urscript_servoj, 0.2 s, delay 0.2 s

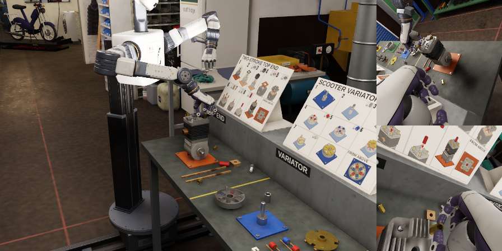R joints 107 67 -118 112 76 -42 27, 540 -271 216, -1 0 -100, 90 44 -1, 2, tips 17 34 106, 20 58 108, 7 45 63, -10 43 56, -22 42 51. L joints 123 54 -115 129 114 -44 -12, 390 92 323, 0 0 -100, -21 98 1, 15, tips 17 -26 106, 17 -68 107, 7 -43 74, -10 -40 66, -22 -40 59. Torso joints 803. Base. Camera 1137 -1716 787, -40 84 -36, 91 43 -1
servoj([1.8689, 1.1620, -2.0618, 1.9624, 1.3198, -0.7329, 0.4664]) # right
rq_move(250) # right
set_thumb([0.017, 0.034, 0.106]) # right
set_index([0.020, 0.058, 0.108]) # right
set_middle([0.007, 0.045, 0.063]) # right
set_ring([-0.010, 0.043, 0.056]) # right
set_little([-0.022, 0.042, 0.051]) # right
servoj([2.1495, 0.9344, -1.9994, 2.2491, 1.9880, -0.7744, -0.2010]) # left
rq_move(216) # left
set_thumb([0.017, -0.026, 0.106]) # left
set_index([0.017, -0.068, 0.107]) # left
set_middle([0.007, -0.043, 0.074]) # left
set_ring([-0.010, -0.040, 0.066]) # left
set_little([-0.022, -0.040, 0.059]) # left
set_torso([0.803])
set_base([0.000, 0.000, 0.0000])

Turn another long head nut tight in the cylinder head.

servoj([1.8038, 1.0245, -1.9864, 2.0758, 0.9084, -1.2226, 1.5073]) # right
rq_move(254) # right
set_thumb([0.019, 0.042, 0.102]) # right
set_index([0.020, 0.049, 0.103]) # right
set_ring([-0.010, 0.043, 0.055]) # right
servoj([2.1467, 0.9382, -1.9996, 2.2459, 1.9909, -0.7763, -0.2092]) # left
set_middle([0.006, -0.043, 0.074]) # left
set_little([-0.021, -0.040, 0.059]) # left
set_base([0.000, 0.000, 0.0002])
